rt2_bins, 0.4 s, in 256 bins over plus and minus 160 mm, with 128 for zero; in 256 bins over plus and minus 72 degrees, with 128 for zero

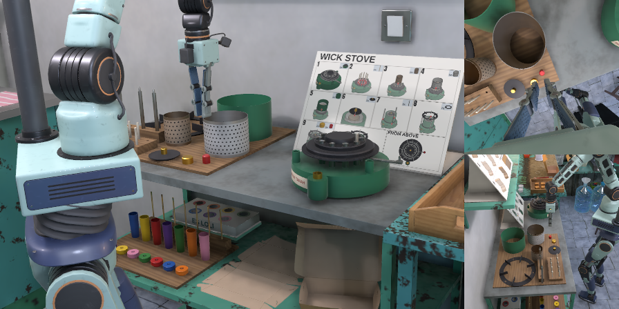R 337 347 1020, 0 0 -100, 46 -89 0, 17. Base. Camera -43 -1182 1408, 27 91 -31, 95 -30 -5

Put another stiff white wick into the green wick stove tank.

0 78 184 119 128 128 136 225 128 128 128
